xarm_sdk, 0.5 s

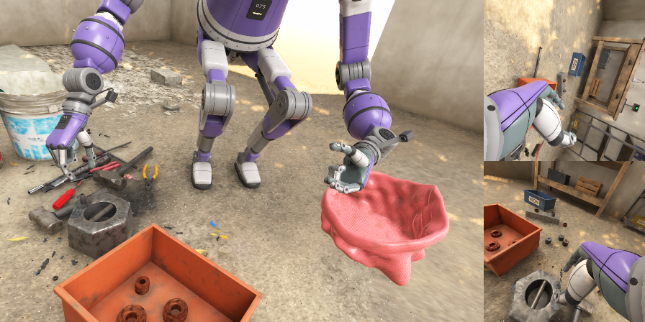R 255 -447 213, 14 22 -96, 82 -57 -1, 28, tips 15 17 124, 15 77 125, 6 44 74, -10 40 66. L 507 68 399, 12 -91 39, -66 22 72, 35, tips 14 -12 124, 15 -81 125, 6 -43 74, -10 -40 66. Camera 881 -258 652, -80 29 -52, 24 96 16
right.set_servo_cartesian([254.8, -446.9, 213.4, -179.2, -15.2, 55.1])
right.set_gripper_position(248)
right.move_thumb(14.9, 17.2, 124.3)
right.move_index(15.0, 76.6, 125.4)
right.move_middle(6.2, 43.9, 74.0)
right.move_ring(-9.8, 40.0, 65.9)
left.set_servo_cartesian([507.0, 68.4, 399.4, 61.6, -35.0, 25.0])
left.set_gripper_position(307)
left.move_thumb(14.4, -12.4, 124.2)
left.move_index(14.7, -80.9, 125.1)
left.move_middle(6.0, -43.3, 74.3)
left.move_ring(-9.8, -40.1, 65.9)

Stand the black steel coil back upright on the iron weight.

right.set_servo_cartesian([275.4, -418.6, 289.5, -179.4, -14.9, 55.0])
right.set_gripper_position(300)
right.move_thumb(14.9, 13.2, 124.3)
right.move_index(15.0, 80.6, 125.4)
right.move_middle(6.2, 43.8, 74.0)
right.move_ring(-9.8, 40.0, 66.4)
left.set_servo_cartesian([507.0, 68.3, 399.3, 61.6, -35.0, 25.0])
left.set_gripper_position(310)
left.move_thumb(14.5, -12.2, 124.2)
left.move_index(14.7, -81.1, 125.1)
left.move_middle(6.0, -43.3, 74.4)
left.move_ring(-9.8, -40.2, 65.4)
